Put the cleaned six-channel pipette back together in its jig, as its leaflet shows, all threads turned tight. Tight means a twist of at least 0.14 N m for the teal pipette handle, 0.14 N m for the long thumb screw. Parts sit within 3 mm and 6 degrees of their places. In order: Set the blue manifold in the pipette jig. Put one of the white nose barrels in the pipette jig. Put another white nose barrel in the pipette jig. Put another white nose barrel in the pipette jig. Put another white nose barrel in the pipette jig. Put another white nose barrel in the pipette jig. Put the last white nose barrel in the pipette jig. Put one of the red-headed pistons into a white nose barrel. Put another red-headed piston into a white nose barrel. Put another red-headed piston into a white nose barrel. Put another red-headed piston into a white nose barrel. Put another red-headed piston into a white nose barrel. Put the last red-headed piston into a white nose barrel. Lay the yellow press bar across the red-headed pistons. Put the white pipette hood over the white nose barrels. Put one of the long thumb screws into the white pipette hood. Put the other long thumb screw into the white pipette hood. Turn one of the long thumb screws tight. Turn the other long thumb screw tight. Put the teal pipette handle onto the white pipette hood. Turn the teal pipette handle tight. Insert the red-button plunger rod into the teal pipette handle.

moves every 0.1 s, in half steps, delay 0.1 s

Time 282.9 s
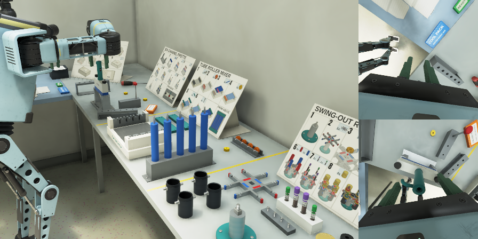C522 R389619731501600501596499473096e421574661 L313631775499600500565501576030e237586784

R500500500498388499460
R500500500500426500460
R500500500500472500460
R500500500500496500460
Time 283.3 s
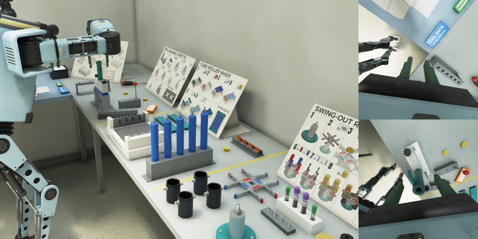C522 R389619731501600501596499528065e421574661 L313631775499600500565501576030e237586784

R500500500500502500460
R500500500500502500460
R500500500500500500464
hold
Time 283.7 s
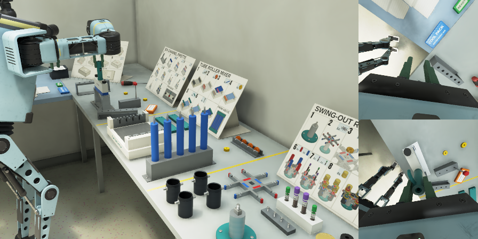C522 R389619731501600501596499527026e421574661 L313631775499600500565501576030e237586784

hold
hold
R500500500500550500500
R500500500500598500500
R500500500502614499500
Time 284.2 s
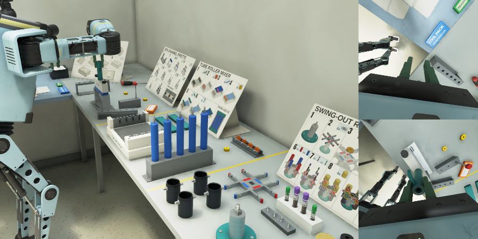C522 R389619731501600501600499491026e421574661 L313631775499600500565501576030e237586784

R500500500502616501500
R501500502502618501500
R501500502502618501500e500494500
R500500500502616501500
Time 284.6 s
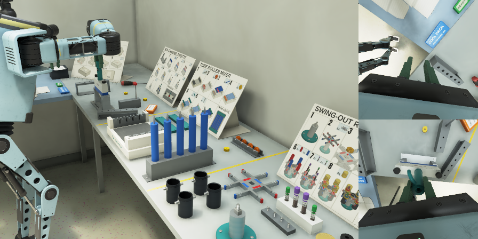C522 R389619731501600501557500418026e421573661 L313631775499600500565501576030e237586784

R500500500502616501500
R499500502502618499500
R499500502502618499500
R499500502504616501500
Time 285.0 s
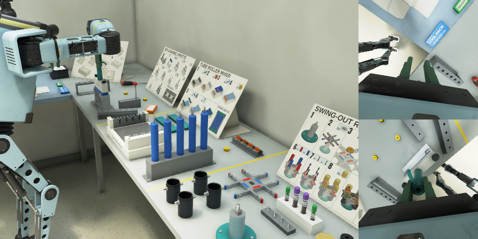C522 R389619730501600500472500404026e421573662 L313631775499600500565501576030e237586784

R501502502504616501500
R499502502504618501500
R499500504504618499500e499494498
R499500504502616499500
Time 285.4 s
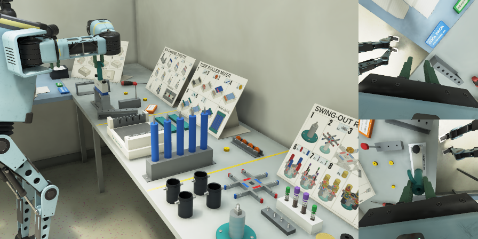C522 R389619730501600500408501460026e421573661 L313631775499600500565501576030e237585784

R501500504504616499500
R501502504504616499500
R501502504504618499500
R501500504504618499500
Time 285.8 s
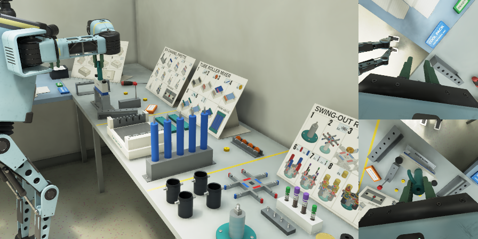C522 R389619730500600500411500545026e421573661 L313631775499600500565501576030e237585784

R503500503504618499500e501492498
R503500503502618499500
R503500503501616498500
R501500502501616498500
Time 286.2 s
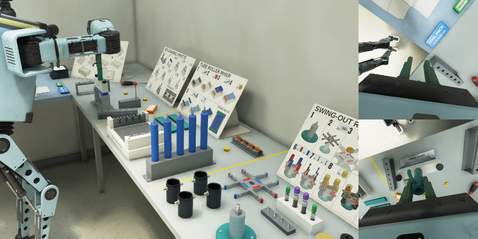C522 R389619731500600500478500598026e421573661 L313631775499600500565501576030e237585784

R502500501503618497500
R502500501504618499500
R502500501502608499500
R502500501502568499500
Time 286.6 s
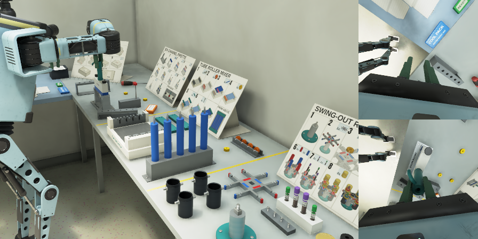C522 R389619731500600500560500580026e420573661 L313631775499600500565501576030e237585784

hold
R502500499501504498500
hold
hold
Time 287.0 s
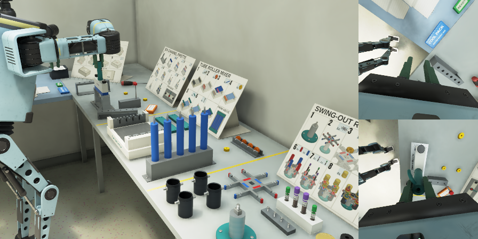C522 R389619731501600500568499573026e421573661 L313631775499600500565501576030e237585784

R502500501502500499540
R502500501502500499540
R502500499501500498536
hold
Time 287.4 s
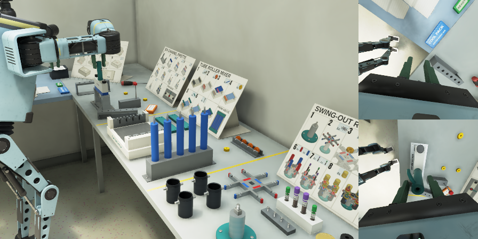C522 R389619731501600501568499573063e421573661 L313631775499600500565501576030e237585784

hold
hold
R500502500500492500526
R498500501500454500500
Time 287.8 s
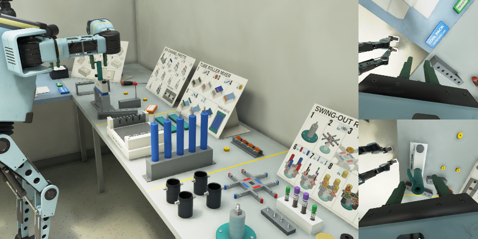C522 R389619731501600501567498575084e421573661 L313631775499600500565501576030e237585784

R498500501498414501500
R500500500498396499500e500494500
R500500500499392498500
R500500500500392500500
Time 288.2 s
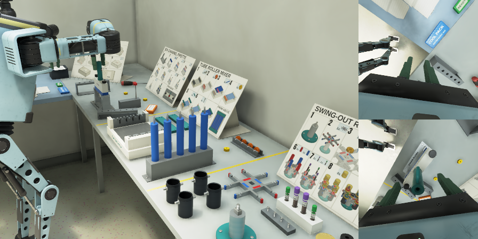C522 R389619731501600501501499600096e421572661 L313632775499600500565501576030e237585784

R500500500498392501500
R500500500498392499500
R500500500499392498500
R500500500500392500500
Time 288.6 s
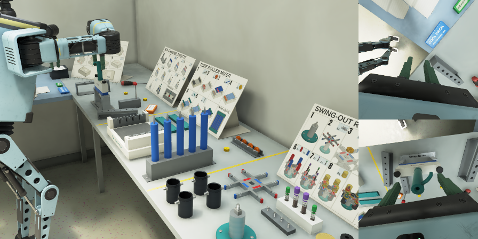C522 R389619731501600501428500569096e421573661 L313631775499600500565501576030e237585784

R500500500498392501500
R500500500498392499500
R500500500500392500500
R500500500500392500500
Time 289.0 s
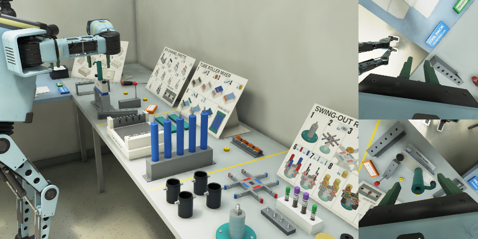C522 R389619731501600501400501494096e421574661 L313631775499600500565501576030e237585784

R500500500500394500500e501494498
R500500500499392498500
R500500500499392498500
R500500500498392499500
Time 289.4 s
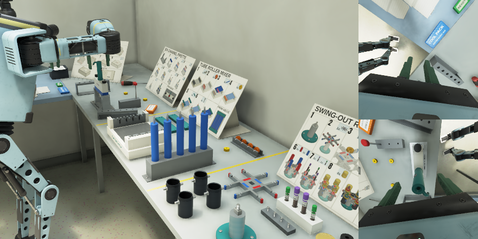C522 R389619731501600501436502423096e421573661 L313631775499600500565501576030e237585784

R500500500498392501500
R500500500498392501500
R500500500500400500460
R500500500500438500460
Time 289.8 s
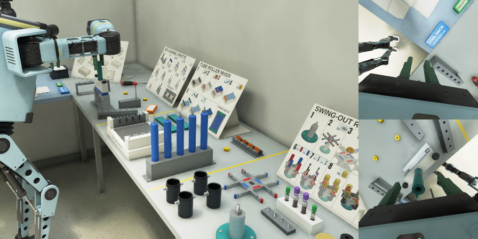C522 R389619731501600501510501400088e421574661 L313631775499600500565501576030e237585784

R500500500500478500460
R500500500500496500460
R500500500500500500460
R500500500500502500460
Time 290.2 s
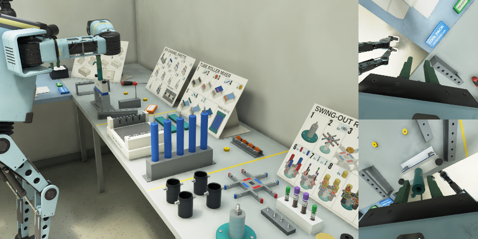C522 R389619731501600501520501402030e421574661 L313631775499600500565501576030e237585784

R500500500500502500470
hold
hold
hold
R500500500500546500500
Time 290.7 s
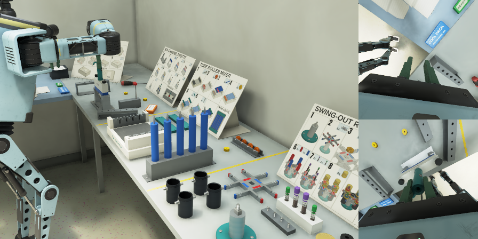C522 R389619731501600501519501402026e421574661 L313631775499600500565501576030e237585784

R500500500500590500500
R500500500502606499500
R501500502502608499500e500494500
R501500502502608501500
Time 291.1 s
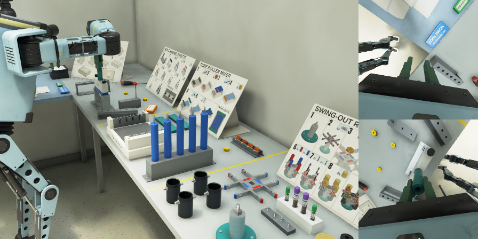C522 R389619731501600500448501415026e421573661 L313631775499600500565501576030e237585784

R501500502502608501500
R501500502502608499500
R501500502504608499500
R501500502504608499500
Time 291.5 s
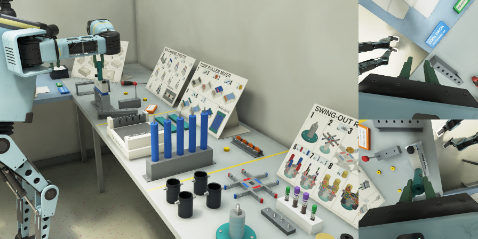C522 R389620731501600500402501479026e421573661 L313631775499600500565501576030e237585784

R501500502504608499500
R501500502504608499500e501494498
R501500502502608499500
R501500502502608499500
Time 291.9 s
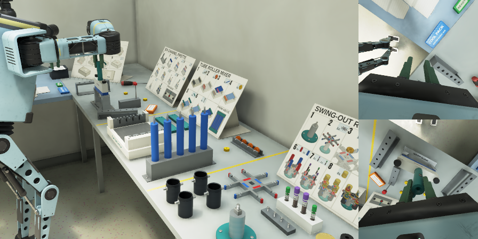C522 R389620731501600500418500557026e421573661 L313631775499600500565501576030e237585784

R501500502502608499500
R501500502502610499500
R501500502502610499500
R501500502504608499500
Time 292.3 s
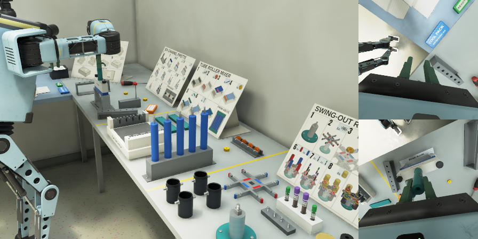C522 R389620731501600500486500599026e421573661 L313631775499600500565501576030e237585784

R501500502504608499500e501492498
R501500502502608499500
R501500502502600499500
R501500502502564499500
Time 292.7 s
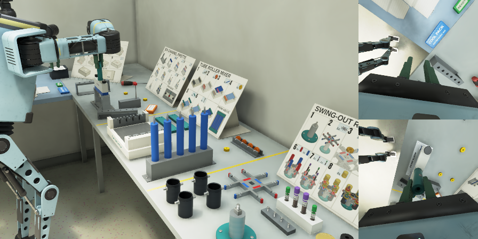C522 R389620731501600500560500580026e421572661 L313631775499600500565501576030e237585784

hold
hold
hold
R501500502502500499540
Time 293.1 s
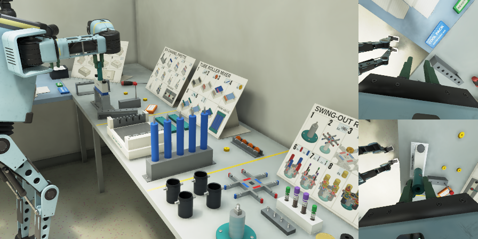C522 R389620731500600500568500573026e421572661 L313631775499600500565501576030e237585784

R501500502502500499540
R500500500502498499536
hold
hold
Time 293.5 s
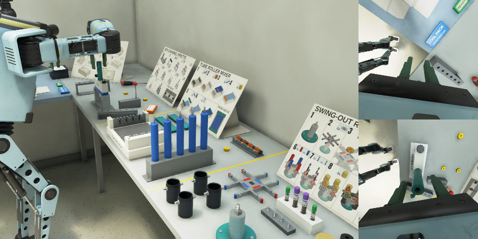C522 R389620731501600501568499573070e421572661 L313631775499600500565501576030e237585784

hold
R500500500499474498526
R500500500499428498500
R500500500498396499500
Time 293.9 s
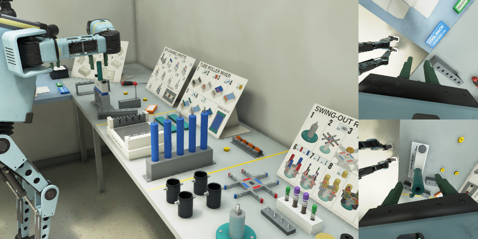C522 R389620731501600501548498588096e421573661 L313631775499600500565501576030e237585784

R500502500498386501500
R500502500500384500500
R500500500500384500500
R500498500499384498500
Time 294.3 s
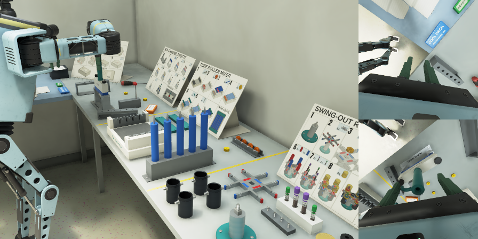C522 R389620731501600501464499593096e421573661 L313631775499600500565501576030e237585784

R500500500499384498500
R500500500498384499500e500494500
R500500500498384499500
R500498500500384500500
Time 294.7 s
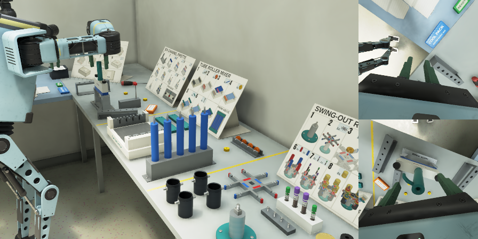C522 R389620731501600501405501531096e421573661 L313632775499600500565501576030e237586784

R500500500500384500500
R500500500498386501500
R500500500498386499500
R500500500499384498500
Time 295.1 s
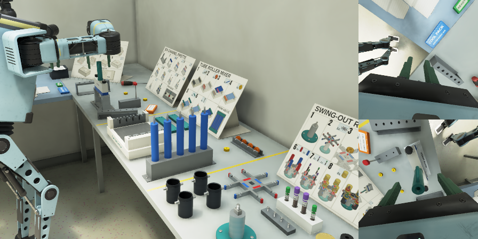C522 R389620731501600501415501448096e421574661 L313631775499600500565501576030e237586784

R500500500500384500500
R500500500498384501500
R500500500498384499500e500494500
R500500500499384498500
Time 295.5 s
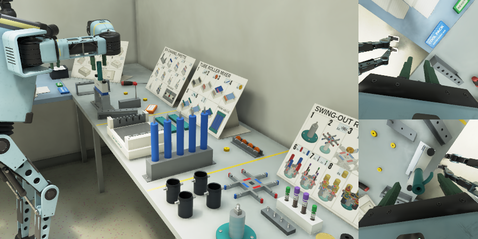C522 R389620731501600501486501401096e421574661 L313632775499600500565501576030e237586784

R500500500500384500500
R500500500498386501500
R500500500498386499500
R500500500499384498500
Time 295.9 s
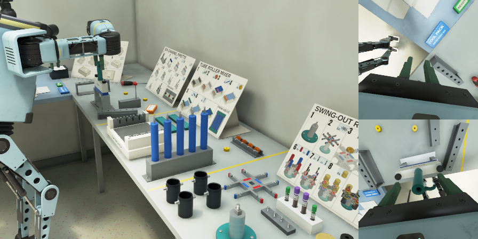C522 R389620731501600501567500425096e421574661 L313631775499600500565501576030e237586784

R500500500500384500500
R500500500498384501500
R500500500498384499500
R500500500499410498460e498492501
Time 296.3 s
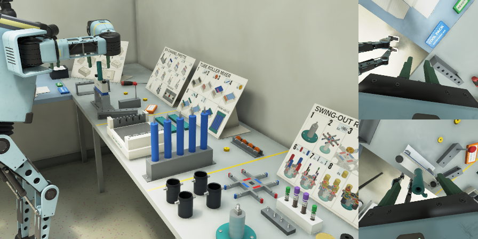C522 R389620731501600501600499504096e421574661 L313631775499600500565501576030e237586784

R500500500500456500460
R500500500500490500460
R500502500500500500460
R500500500500500500460
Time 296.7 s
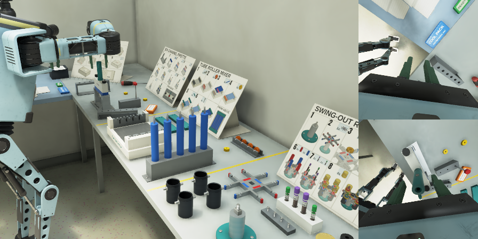C522 R389620731501600501597499523052e421574661 L313632775499600500565501576030e237585784

R500498500500500500460
R500500500500502500462
hold
hold
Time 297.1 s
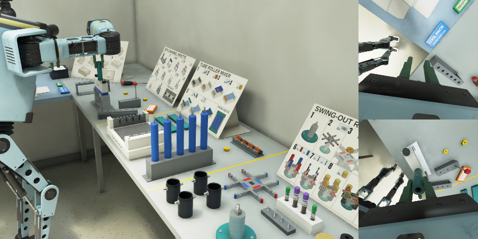C522 R389620731501600501597499522026e421574661 L313631775499600500565501576030e237585784

hold
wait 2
R500500500500548500500
R500500500502598499500
R500500500502616499500
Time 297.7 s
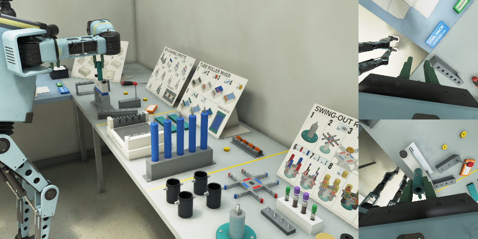C522 R389620731501600501599499487026e421574661 L313631775499600500565501576030e237585784

R501500502502618499500
R501500502502618501500
R501500502502618501500
R501500502502618499500
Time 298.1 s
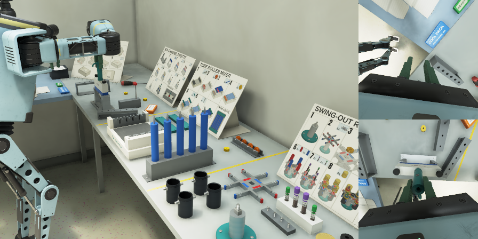C522 R389620731501600500552500415026e421574661 L313631775499600500565501576030e237585784

R500500500502618499500e501494498
R500500500504618499500
R501500502502618499500
R501500502502618501500
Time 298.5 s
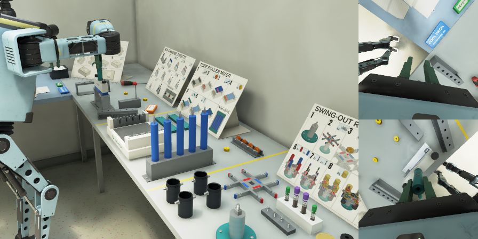C522 R389620731501600500467500406026e421574661 L313631775499600500565501576030e237585784

R501500502504618499500
R501500502504618499500
R501500502504620499500e501494498
R501500502504618499500
